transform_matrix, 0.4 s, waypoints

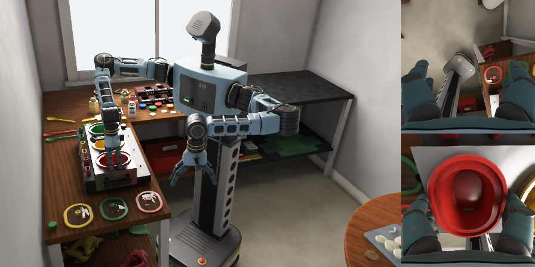R 417 -225 113, 0 0 -100, -52 -85 0, 112, tips 19 -74 127, 19 72 128, -19 73 127, -19 -74 126. L 448 251 252, 0 0 -100, 70 -71 0, 112, tips 19 76 126, 19 -75 126, -19 -75 126, -19 75 126. Base. Camera 1259 835 1013, -71 -50 -49, -60 80 6
right matrix: 0.851 -0.525 0.005 0.417 -0.525 -0.851 0.000 -0.225 0.004 -0.003 -1.000 0.113; gripper: 0.112; thumb: 0.019 -0.074 0.127; index: 0.019 0.072 0.128; middle: -0.019 0.073 0.127; ring: -0.019 -0.074 0.126
left matrix: 0.709 0.705 -0.004 0.448 0.705 -0.709 0.001 0.251 -0.002 -0.004 -1.000 0.252; gripper: 0.112; thumb: 0.019 0.076 0.126; index: 0.019 -0.075 0.126; middle: -0.019 -0.075 0.126; ring: -0.019 0.075 0.126
base: 0.000 0.000 0.000

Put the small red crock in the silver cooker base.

right matrix: 0.851 -0.524 0.004 0.417 -0.524 -0.851 0.000 -0.225 0.003 -0.002 -1.000 0.146; thumb: 0.019 -0.073 0.127; middle: -0.019 0.072 0.127; ring: -0.019 -0.073 0.127
left matrix: 0.709 0.705 -0.005 0.448 0.705 -0.709 0.002 0.251 -0.002 -0.005 -1.000 0.252; middle: -0.019 -0.075 0.125
